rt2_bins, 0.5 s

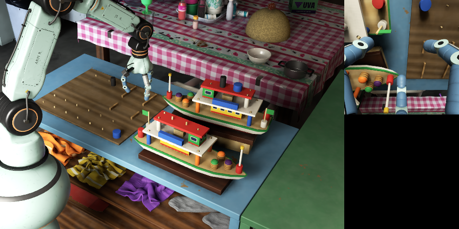R 436 -143 223, 1 1 -100, 49 87 2, 82, tips 0 -54 147, 39 23 147, -41 23 147. Base. Camera -726 -1010 1124, 70 43 -57, 54 -84 3

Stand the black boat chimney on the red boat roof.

0 166 211 101 130 125 128 174 128 141 128 120 123 128 138 122 128 128 128 128
